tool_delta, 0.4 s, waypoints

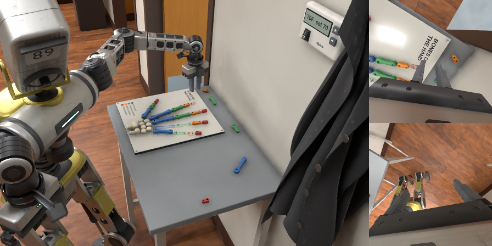R -275 615 402, 0 100 0, -37 0 -93, 110. L 60 850 1300, 3 100 -2, 81 -1 59, 27. Base. Camera 910, 1 63 78, 100 -1 0

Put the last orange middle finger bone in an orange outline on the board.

R500500500 L512559502496499419500
